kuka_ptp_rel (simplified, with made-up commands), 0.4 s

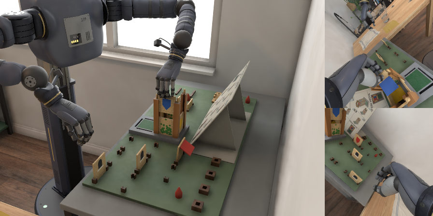R joints 89 80 -99 119 77 -44 13, 481 -300 215, 0 0 -100, 86 50 0, 17, tips 15 31 125, 21 63 125, 4 62 126, -13 63 121, -28 65 109. L joints 91 48 -101 106 108 -46 -32, 486 97 219, 0 -2 -100, -16 99 -2, 1, tips 15 -38 124, 21 -55 126, 4 -53 126, -12 -51 122, -27 -51 109. Torso joints 765. Base. Camera 1214 -785 784, -56 68 -48, 76 65 2

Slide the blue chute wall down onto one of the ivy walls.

R: PTP_REL {A1 0.07, A2 0.01, A3 0.05, A4 0.02, A5 0.08, A6 -0.10, A7 -0.02}
R: GRIP(16.8)
L: PTP_REL {A1 -1.67, A2 -0.54, A3 -1.70, A4 -0.80, A5 -0.91, A6 2.44, A7 -1.15}
L: GRIP(0.5)
L: SET_thumb({thumb_x -0.8, thumb_y 9.6, thumb_z 3.7})
L: SET_index({index_x 1.0, index_y -5.9, index_z 1.9})
L: SET_middle({middle_x -0.2, middle_y -2.8, middle_z 0.7})
